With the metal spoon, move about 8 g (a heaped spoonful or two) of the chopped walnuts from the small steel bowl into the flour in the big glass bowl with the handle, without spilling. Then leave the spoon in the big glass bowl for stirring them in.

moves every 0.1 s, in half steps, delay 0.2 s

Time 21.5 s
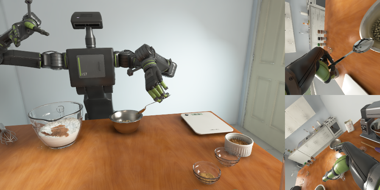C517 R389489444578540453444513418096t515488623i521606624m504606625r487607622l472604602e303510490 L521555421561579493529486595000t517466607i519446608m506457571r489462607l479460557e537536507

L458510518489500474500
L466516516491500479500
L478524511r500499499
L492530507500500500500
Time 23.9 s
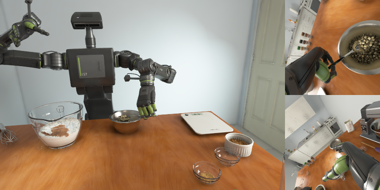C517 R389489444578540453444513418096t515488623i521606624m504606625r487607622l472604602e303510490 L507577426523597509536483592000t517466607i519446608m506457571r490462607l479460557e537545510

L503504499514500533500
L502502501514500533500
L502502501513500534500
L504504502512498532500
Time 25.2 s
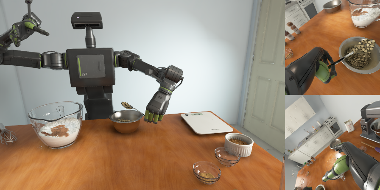C517 R389489444578540453444513418096t515488623i521606624m504606625r487607622l472604602e303510490 L507579426475593529544484588000t517466607i519446608m506457571r490461607l479460557e533548506

L488468493498500495500
L475454487497502494500
L465446481496504491500
L449440473496504491500
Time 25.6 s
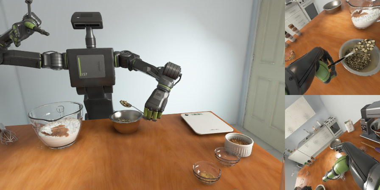C517 R389489444578540453444513418096t515488623i521606624m504606625r487607622l472604602e303510490 L504574425478594528544484588000t517466607i519446608m506457571r490461607l479460557e532545504

L437438466496504491500e465464452
L428442461496506491500e456460447
L424448459496506491500e449460448
L420460459496506491500
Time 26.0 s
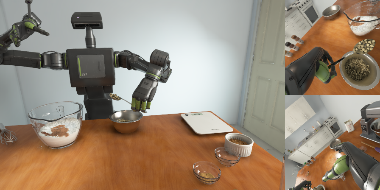C517 R389489444578540453444513418096t515488623i521606624m504606625r487607622l472604602e303510490 L494563418485596526546484587000t517466607i519446608m506457571r490461607l479460557e527540497

L414474456495506493500
L413484455495506493500
L411488454495508493500
L410488456495508493500
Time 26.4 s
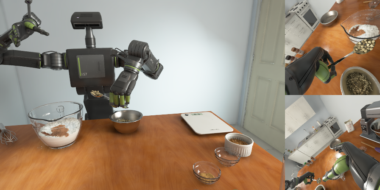C517 R389489444578540453444513418096t515488623i521606624m504606625r487607622l472604602e303510490 L473556407493597523549483585000t517466607i519446608m506457571r490461607l479460557e510531483

L410490456495506493500
L414488456493506492500
L422488463491506491500
L444488477488504484500
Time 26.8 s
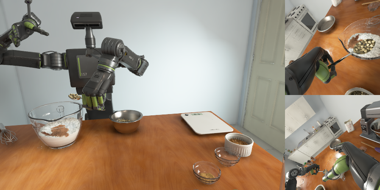C517 R389489444578540453444513418096t515488623i521606624m504606625r487607622l472604602e303510490 L456554398499598521552483583000t517466607i519446608m506457571r490461607l479460557e495526476

L467488489485502478500
L484488500483502473500
L490488506479500471500
L490488510478500470500
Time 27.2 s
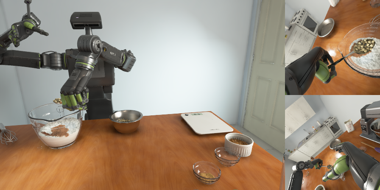C517 R389489444578540453444513418096t515488623i521606624m504606625r487607622l472604602e303509490 L445552393513598512552483583000t517466607i519446608m506457571r490461607l479460557e480520474

L486488513480500469500e505496503
L483486514480500469500e495486497
L483482516480500469500
L483478516480500469500
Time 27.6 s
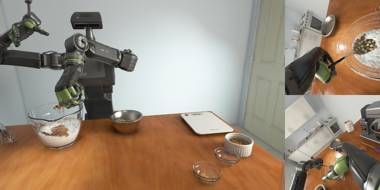C517 R389489444578540453444513418096t515488623i521606624m504606625r487607622l472604602e303510490 L443550394536593497548484586000t517466607i519446608m506457571r490461607l479460557e482520474

L483474516481500467500
L480472516481500467500
L479474518480500469500
L476476519480500469500e471472503
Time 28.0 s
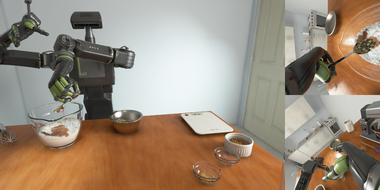C517 R389489444578540453444513418096t515488623i521606624m504606625r487607622l472604602e303509490 L439544396560578483544486589000t517466607i519446608m506457571r490461607l479460557e479516474

L475478521480500469500
L473480522480500469500
L471482521480500469500
L470486522480500469500
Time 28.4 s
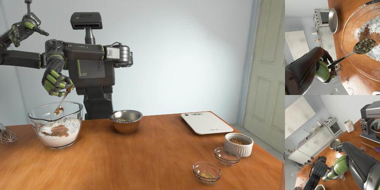C517 R389489444578540453444513418096t515488623i521606624m504606625r487607622l472604602e303510490 L434539400576558472541490591000t517466607i519446608m506457571r490461607l479460557e473512474

L472486523480500469500r500501499
L476488519485500474500r500501498
L483490516488500480500r500502498
L493494510
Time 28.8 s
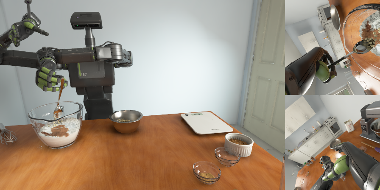C517 R389489444578540453444513418096t515488623i521606624m504606625r487607622l472604602e303510490 L428536403587536465539493592000t517466607i519446608m506457571r490462606l479460557e465510475

Lr499500500
L504498502500500500500r500498502
hold
hold
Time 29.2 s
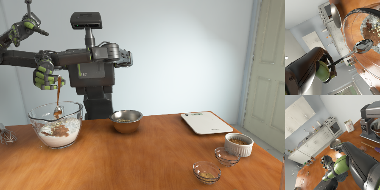C517 R389489444578540453444513418096t515488623i521606624m504606625r487607622l472604602e303510490 L427535404588531464539494592000t517466607i519446608m506457571r489463605l479460557e463510475

hold
hold
hold
L504496502
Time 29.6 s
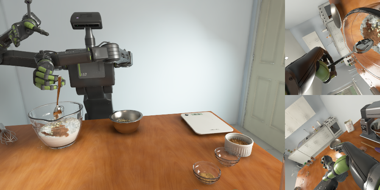C517 R389489444578540453444513418096t515488623i521606624m504606625r487607622l472604602e303510490 L427535404588531464539494592000t517466607i519446608m506457571r490462606l479460557e463510475

L514486496505500507500
L526474489509500516500
L539462482514500525500
L546458477516500529500
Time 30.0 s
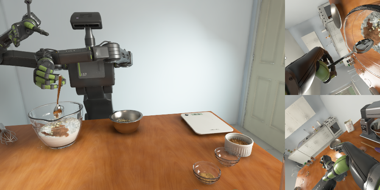C517 R389489444578540453444513418096t515488623i521606624m504606625r487607622l472604602e303510490 L428533403587535465539493592000t517466607i519446608m506457571r490462606l479460557e464510475

L549458476518502530500
L550462479518502530500
L556468489513504523500
L567478502508508515500e570488508
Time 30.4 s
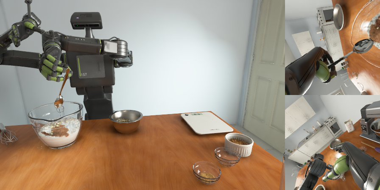C517 R389489444578540453444513418096t515488623i521606624m504606625r487607622l472604602e303510490 L439525397576559471542490590000t517466607i519446608m506457571r490462606l479460557e474506476

L579488513503512506500e591496512
L588492522500512500500
L590498528498514499500
L591500529499514497500
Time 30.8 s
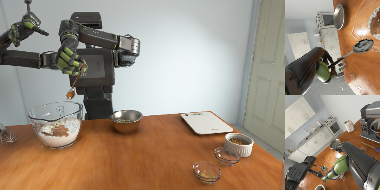C517 R389489444578540453444513418096t515488623i521606624m504606625r487607622l472604602e303509490 L454522399570564468550490586000t517466607i519446608m506457571r490462606l479460557e493505478

L589502529499512497500
L584508529497512496500
L582520528496512495500
L580532529496512495500e582526555
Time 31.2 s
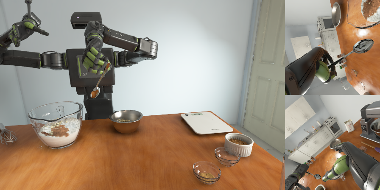C517 R389489444578540453444513418096t515488623i521606624m504606625r487607622l472604602e303510490 L471523404567562460557490582000t517466607i519446608m506457571r490462606l479460557e509508484

L578540528496512495500
L575544529497512496500
L569546528497512496500
L561548526496510495500
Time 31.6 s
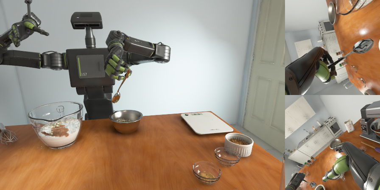C517 R389489444578540453444513418096t515488623i521606624m504606625r487607622l472604602e303510490 L488530409566558452564491576000t517466607i519446608m506457571r490462606l479460557e527514495

L541558517496506498500
L519566508500504500500
L504570502
L497568501
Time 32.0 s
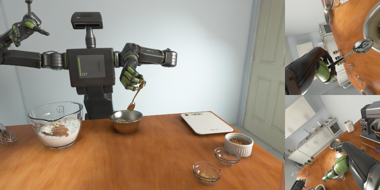C517 R389489444578540453444513418096t515488623i521606624m504606625r487607622l472604602e303510490 L500544413563555446569491572000t517466607i519446608m506457571r490462606l479460557e539524508

L495560502502500501500
L496548503503500504500e498516499
L500540504504500505500e498508499
L501536507506500506500
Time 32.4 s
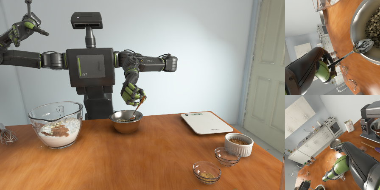C517 R389489444578540453444513418096t515488623i521606624m504606625r487607622l472604602e303510490 L499557412563556446569491571000t517466607i519446608m506457571r490462606l479460557e539529509

L499530506510500507500
L500526509514500512500
L499522511516500513500
L498520512517500514500
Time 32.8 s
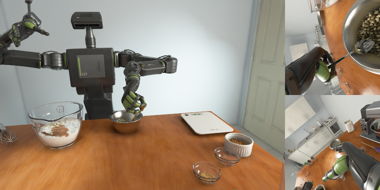C517 R389489444578540453444513418096t515488623i521606624m504606625r487607622l472604602e303510490 L499566414559564451570490571000t517466607i519446608m506457571r490461606l479460557e539530509

L498520512519500515500
L499518511519500515500
L500518509521500516500
L501516507520500518500
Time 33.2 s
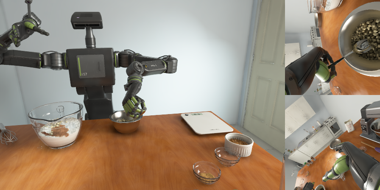C517 R389489444578540453444513418096t515488623i521606624m504606625r487607622l472604602e303510490 L498570416552575460571488569000t517466607i519446608m506457571r490461606l479460557e539530509

L504512502520500518500
L504508500521500516500
L505502498521500516500
L506500497518500517500
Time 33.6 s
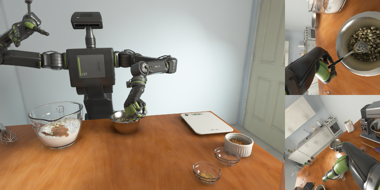C517 R389489444578540453444513418096t515488623i521606624m504606625r487607622l472604602e303510490 L498575417541587474573486567000t517466607i519446608m506457571r490462606l479460557e538530507

L507502495520500518500
L507504495523500517500
L503504490525502518500r499499502
L498504490524506519500
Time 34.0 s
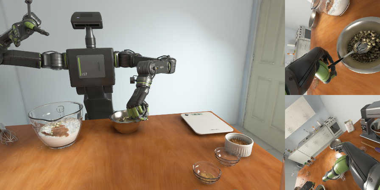C517 R389489444578540453444513418096t515488623i521606624m504606625r487607622l472604602e303510490 L499576416529595488575485565000t517466607i519446608m506457571r490462606l479460557e535530504

L496504491525506520500
L496502491526506519500
L497502494528506520500
L499502497529502522500
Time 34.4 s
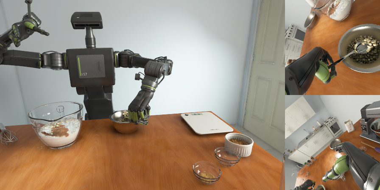C517 R389489444578540453444513418096t515488623i521606624m504606625r487607622l472604602e303510490 L498578414515599506580484558000t517466607i519446608m506457571r489462606l479460557e528531496

L501502498530500521500
L501502498528500520500
L499500502522500514500
L501500503516500509500
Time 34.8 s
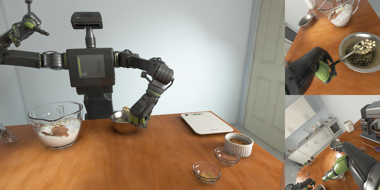C517 R389489444578540453444513418096t515488623i521606624m504606625r487607622l472604602e303510490 L498578414501597525583485554000t517466607i519446608m506457571r489462606l479460557e519531488

L500496504509498505500e413478460
L498496508504498502500e451488481
L501498507500500500500
hold
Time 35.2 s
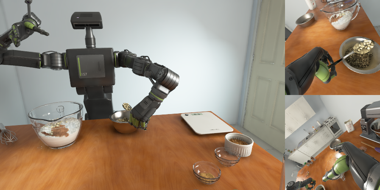C517 R389489444578540453444513418096t515488623i521606624m504606625r487607622l472604602e303510490 L497579414494593535584486553000t517466607i519446608m506457571r489462606l479460557e501528478

L501498507
hold
hold
hold
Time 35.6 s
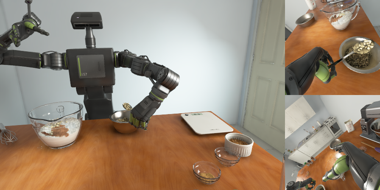C517 R389489444578540453444513418096t515488623i521606624m504606625r487607622l472604602e303510490 L497579414494593535584486552000t517466607i519446608m506457571r489462606l479460557e499527478

L495488502498498499500e542506516
L490474502496498498500e561506526
L486462501495496497500
L477450492493494496500
L463444485492490494500
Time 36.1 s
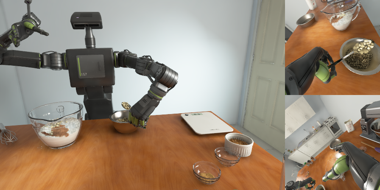C517 R389489444578540453444513418096t515488623i521606624m504606625r487607622l472604602e303510490 L496575414495594533583486553000t517466607i519446608m506457571r489462606l479460557e508528482

L451444481492488494500
L445444480491488495500
L442446478491488495500
L440456477494486494500
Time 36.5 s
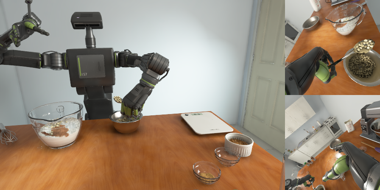C517 R389489444578540453444513418096t515488623i521606624m504606625r487607622l472604602e303510490 L489565410497596528579485559000t517466607i519446608m506457571r489462606l479460557e510524482

L436470475494486494500
L434480476494486494500
L431488477494484494500
L429490476494484494500
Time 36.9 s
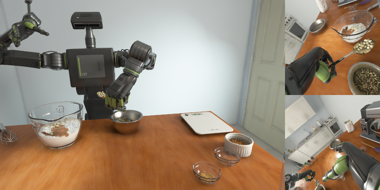C517 R389489444578540453444513418096t515488623i521606624m504606625r487607622l472604602e303510490 L474556403499597523571485568000t517466607i519446608m506457571r489462606l479460557e503519479

L429490476493486496500
L431490477494486494500
L433490477494484494500e441480487
L441490482493486492500
